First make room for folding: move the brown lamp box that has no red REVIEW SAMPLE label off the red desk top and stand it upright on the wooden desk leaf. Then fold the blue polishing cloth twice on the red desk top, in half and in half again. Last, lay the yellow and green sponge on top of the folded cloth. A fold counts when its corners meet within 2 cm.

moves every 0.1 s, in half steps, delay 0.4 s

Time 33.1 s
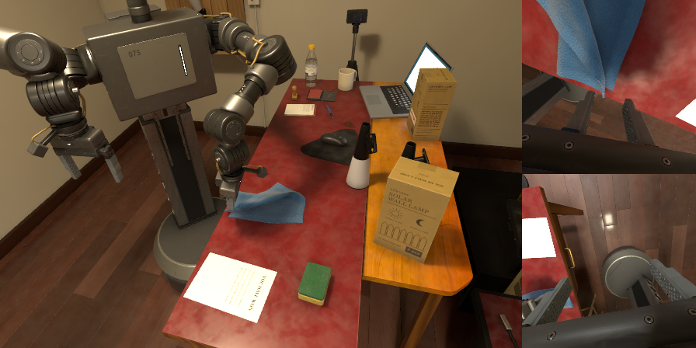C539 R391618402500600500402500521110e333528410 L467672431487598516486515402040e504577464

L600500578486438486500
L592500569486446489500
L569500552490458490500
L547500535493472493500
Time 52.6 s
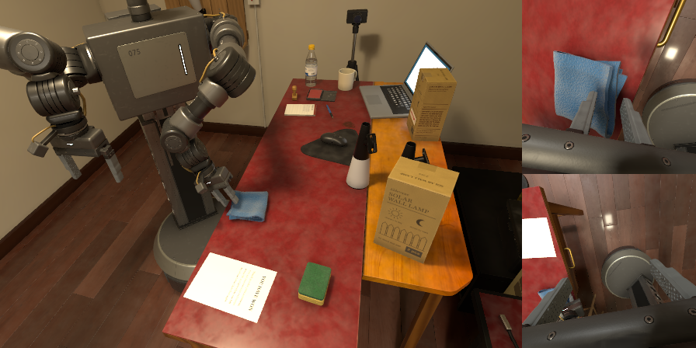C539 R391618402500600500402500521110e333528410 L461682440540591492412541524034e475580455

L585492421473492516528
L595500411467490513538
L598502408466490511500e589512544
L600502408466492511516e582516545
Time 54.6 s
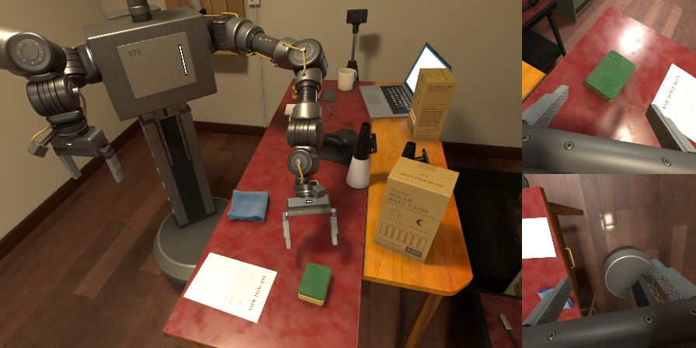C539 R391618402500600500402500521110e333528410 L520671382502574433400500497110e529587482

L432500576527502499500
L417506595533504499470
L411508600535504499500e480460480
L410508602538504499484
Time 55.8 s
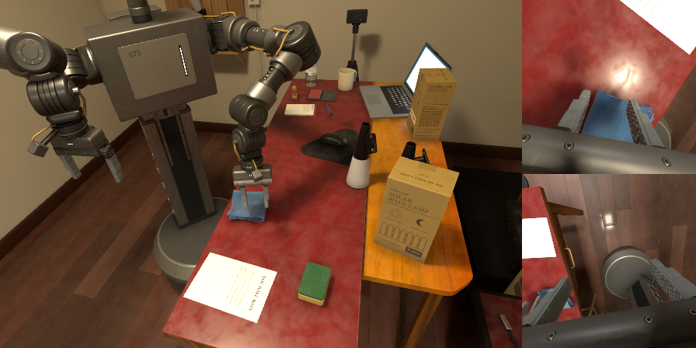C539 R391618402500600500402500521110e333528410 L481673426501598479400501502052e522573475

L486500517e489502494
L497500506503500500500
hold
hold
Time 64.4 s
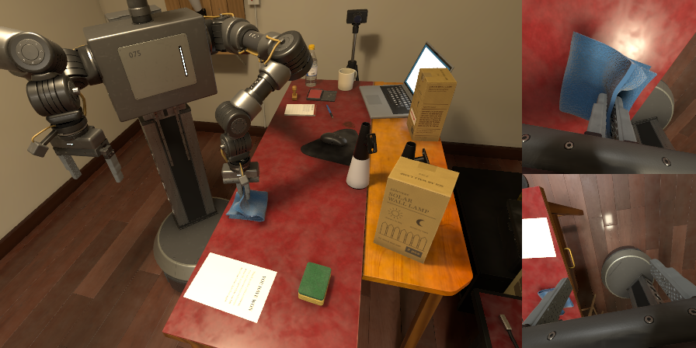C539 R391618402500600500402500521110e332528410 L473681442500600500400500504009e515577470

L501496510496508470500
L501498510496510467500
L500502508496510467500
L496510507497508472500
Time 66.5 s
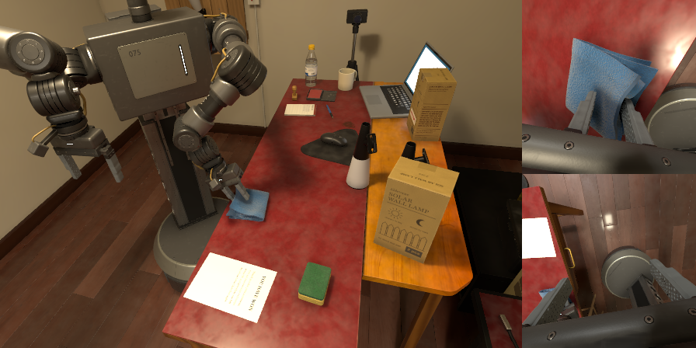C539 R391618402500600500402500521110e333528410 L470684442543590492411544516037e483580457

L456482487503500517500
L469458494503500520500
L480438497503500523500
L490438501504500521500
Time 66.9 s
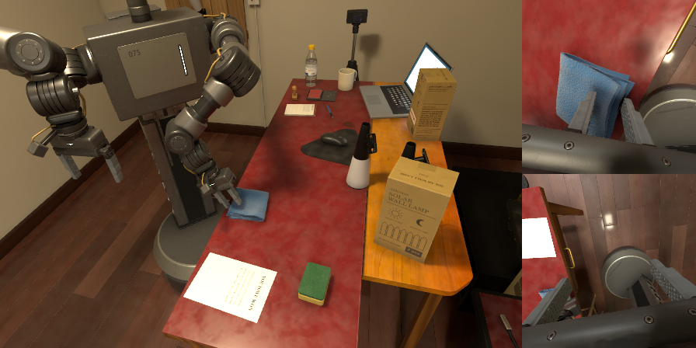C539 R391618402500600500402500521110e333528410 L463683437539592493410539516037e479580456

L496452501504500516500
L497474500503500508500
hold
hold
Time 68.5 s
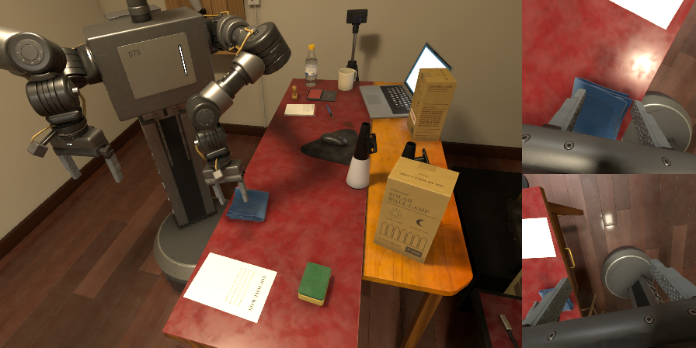C539 R391618402500600500402500521110e333528410 L469669425516597483402518512072e500569463

L593504421467496513500
L595504419467496513500
L593504421469496511500
L588502424472496511500e528540525
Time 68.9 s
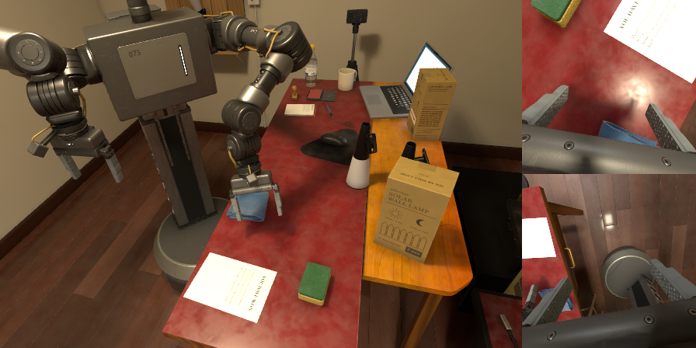C539 R391618402500600500402500521110e333528410 L489670408511592463401514504110e515572470

L579500432473496510500e520538520
L561500448477496508500e511536511
L541502465483498506500e507526510
L518498479
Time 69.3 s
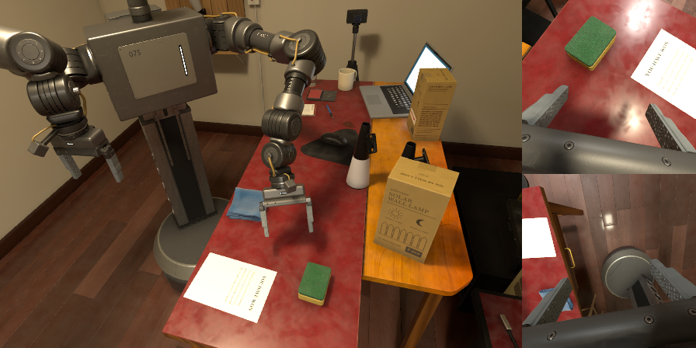C539 R391618402500600500402500521110e332528410 L508671392505583444400506499110e526580479

hold
hold
hold
hold
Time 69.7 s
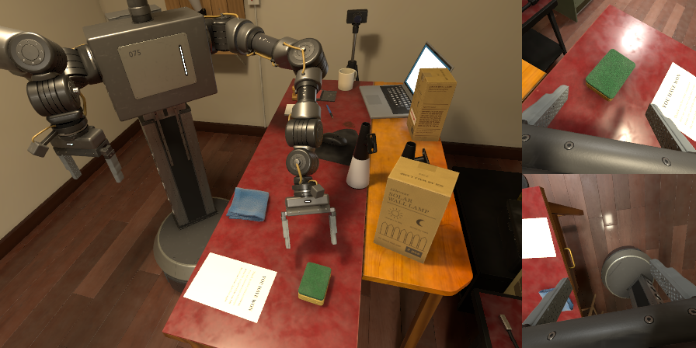C539 R391618402500600500402500521110e333528410 L520671382503575434400500496110e529586481

L499516484
L497532469
L496544456500502500500
L497546455
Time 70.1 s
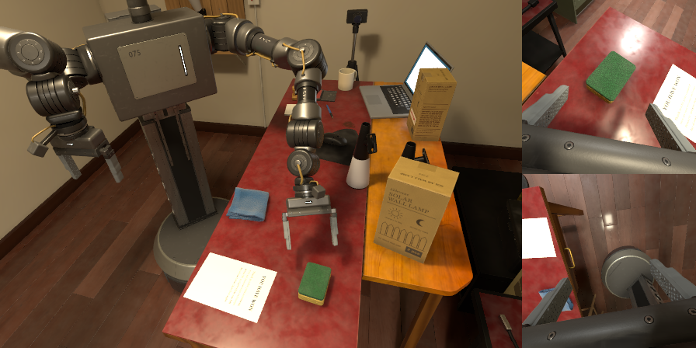C539 R391618402500600500402500521110e333528410 L520671382503574433400500497110e529587481

L499544459
L500538466
L500532472
L499526476
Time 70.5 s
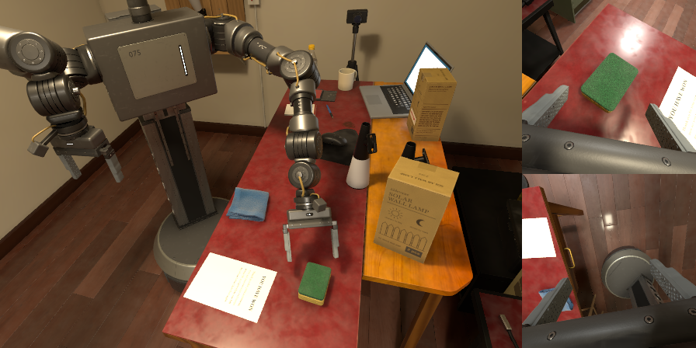C539 R391618402500600500402500521110e333528410 L520678375502574433400500498110e523593477

L500514486
L500504494
hold
L499500501500500500460
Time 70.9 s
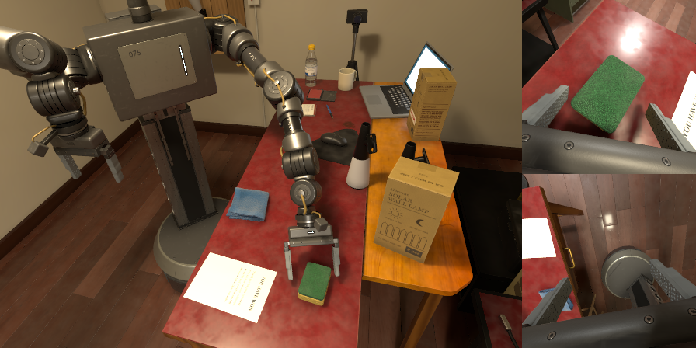C539 R391618402500600500402500521110e333528410 L520686368502574433400500498110e510604470

L500500500500500500460
L500500500500500500460
L500500500500500500460
L501500501500500500460
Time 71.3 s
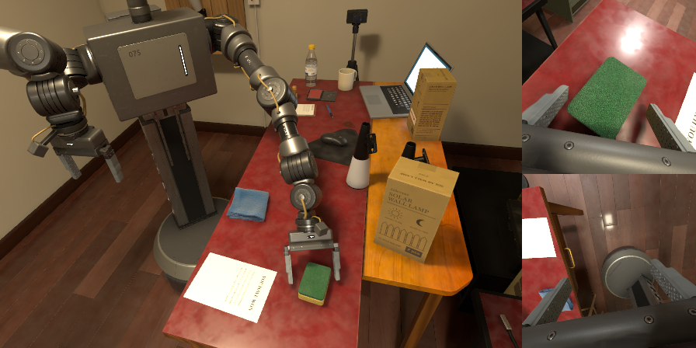C539 R391618402500600500402500521110e333528410 L520687367502574433400500498110e505607469

hold
hold
L500500500
L500498500
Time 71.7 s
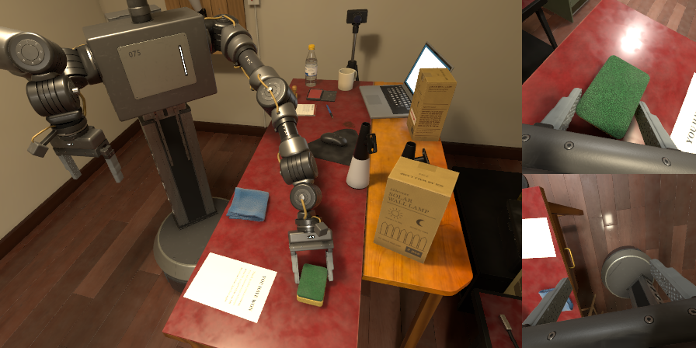C539 R391618402500600500402500521110e333528410 L520687367502574433400500498069e505608469

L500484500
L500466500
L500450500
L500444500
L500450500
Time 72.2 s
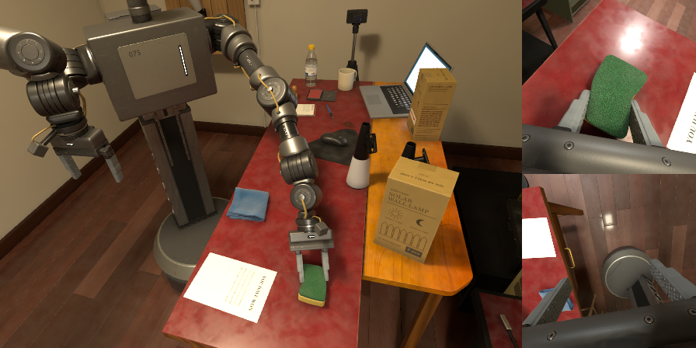C539 R391618402500600500402500521110e333528410 L520687367502574433400500498051e505607469

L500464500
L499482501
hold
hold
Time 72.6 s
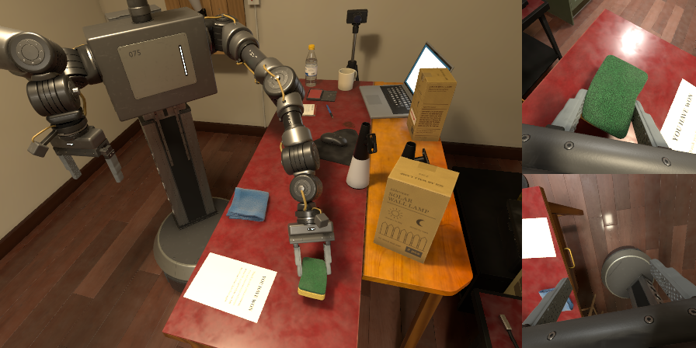C539 R391618402500600500402500521110e333528410 L520678367502574433400500497062e511599470

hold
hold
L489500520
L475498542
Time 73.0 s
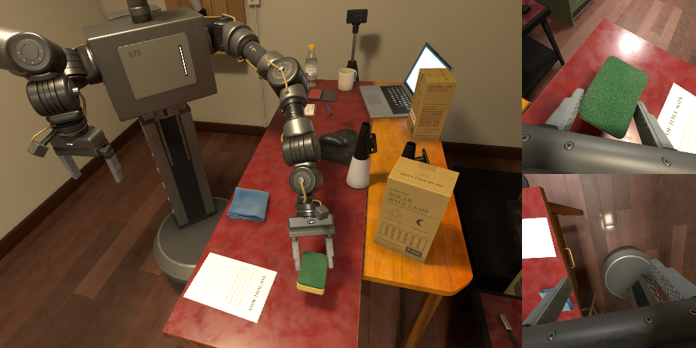C539 R391618402500600500402500521110e333528410 L520673367502574433400500498070e513595470

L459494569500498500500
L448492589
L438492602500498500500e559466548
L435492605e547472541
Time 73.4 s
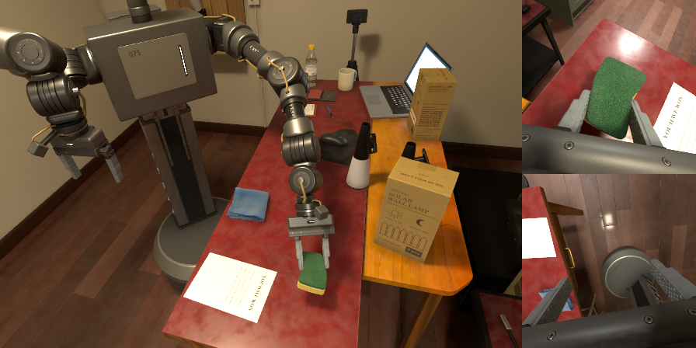C539 R391619402500600500402500521110e333528410 L519674368502574433400500498052e515594471

L435494605501498501500e538478535
L436498606501498501500e530486530
L435494605501498501500e521492524
L435494605500498500500e516496516
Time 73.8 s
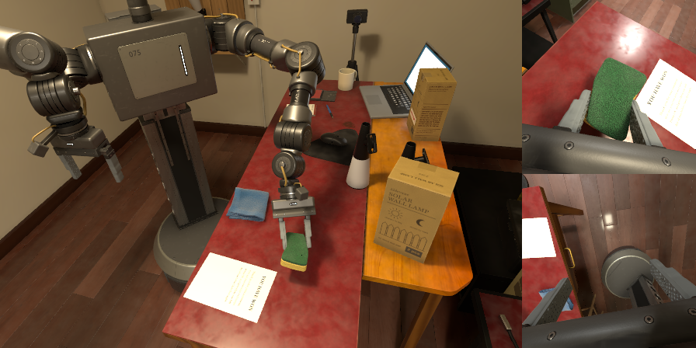C539 R391618402500600500402500521110e333528410 L509672385503574433400501496051e528587481

L436496606500496500500e504498504
L435496605e494498492
L435496605501498501500e480496477
L436500600501498501500e459494456
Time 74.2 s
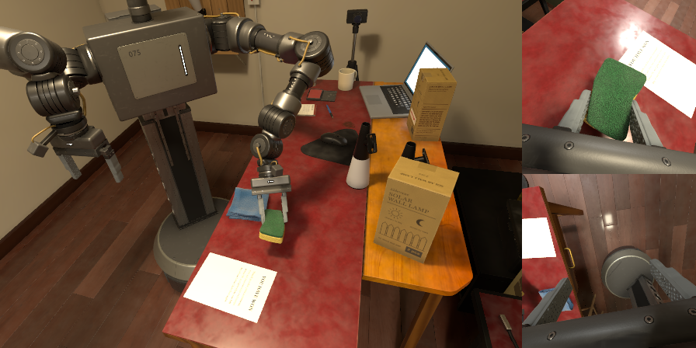C539 R391618402500600500402500521110e333528410 L495671407504574433400500495051e535584487

L446518588501498499500e443508443
L458536568501498499500e439526445
L473552541e469552477
L489552517
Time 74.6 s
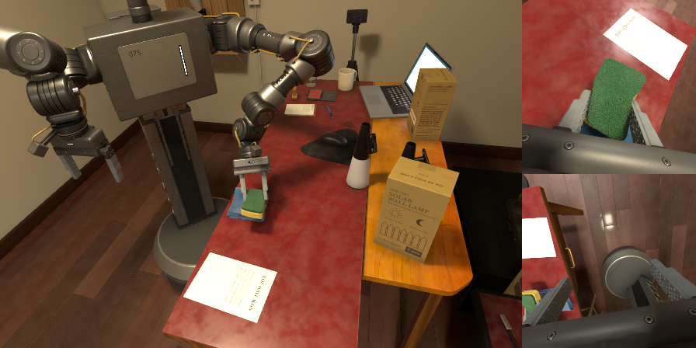C539 R391618402500600500402500521110e332528410 L481669429505574433400500493051e534583487

L500544506
L503534503500500500539
L500516500
hold
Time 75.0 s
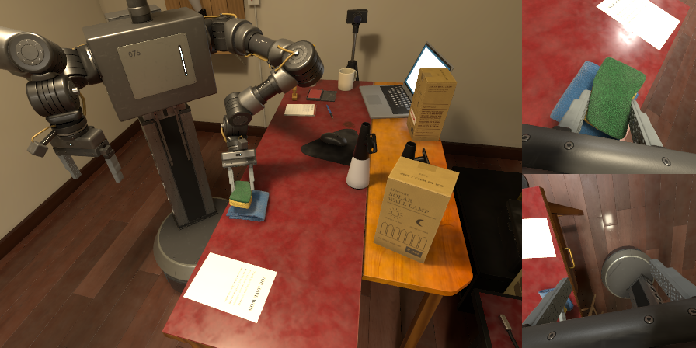C539 R391619402500600500402500521110e333528410 L472675443505574433400500491051e525589478

hold
hold
hold
hold
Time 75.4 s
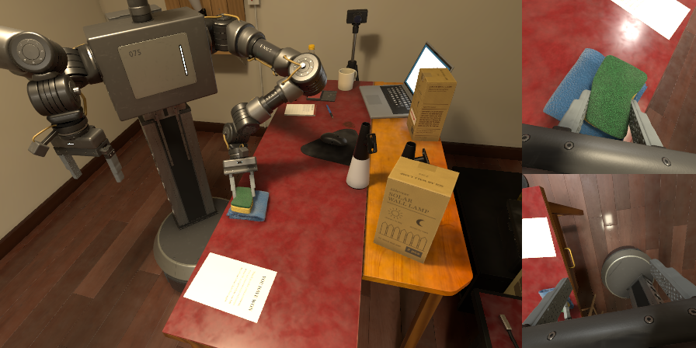C539 R391618403500600500402500521110e333528410 L472682444506574433400500491058e529597483

L500500500
hold
hold
hold
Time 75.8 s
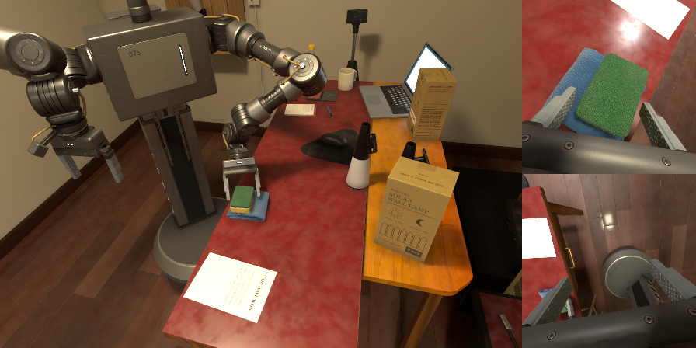C539 R391618402500600500402500521110e333528410 L472682444506574433400500491090e529597483

L499478501
L500452500
L501434496
L504426490
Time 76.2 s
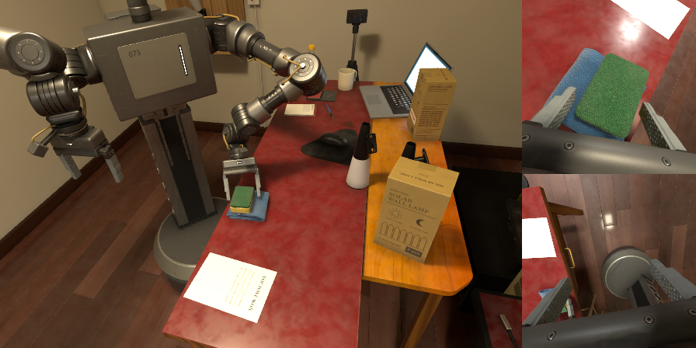C539 R391618402500600500402500521110e333528410 L472682444506574433400500491090e529597483

L510418482
L516408473
L518406470
L518410470e508402523
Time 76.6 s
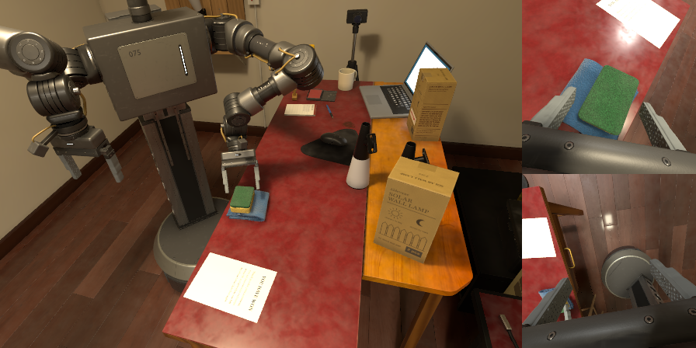C539 R391618402500600500402500521110e333528410 L472673443505574433400499492090e525589478

L514426475e510424524
L507448482
L504474490
hold
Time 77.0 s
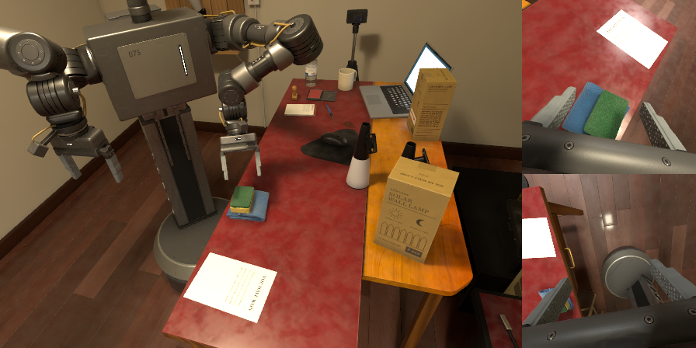C539 R391618402500600500402500521110e333528410 L475654438506574433400500491090e523569477

hold
hold
hold
hold
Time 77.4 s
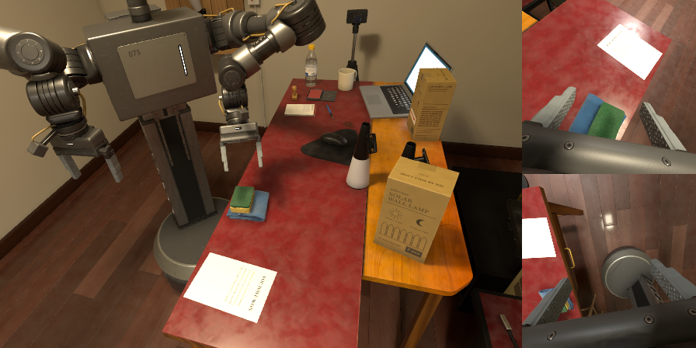C539 R391618402500600500402500521110e333528410 L477645435506574433400500491090e525558481

hold
hold
hold
hold
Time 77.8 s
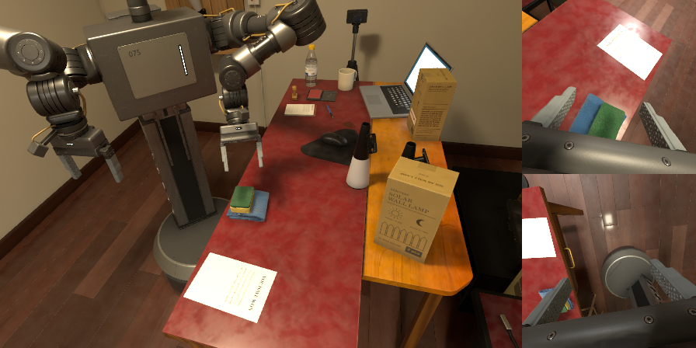C539 R391618402500600500402500521110e333528410 L477645435506574433400500491090e525558481

hold
hold
hold
hold
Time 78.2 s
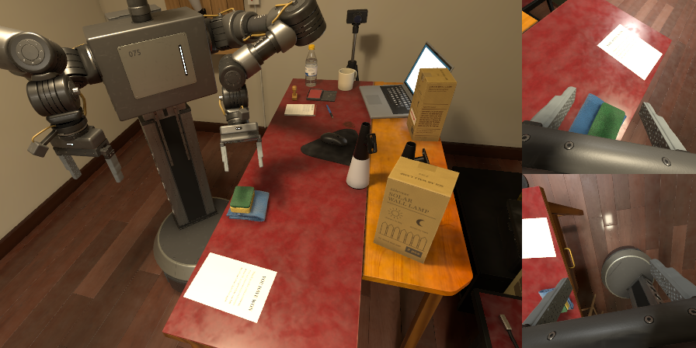C539 R391618402500600500402500521110e333528410 L477645435506574433400500491090e525558481

done
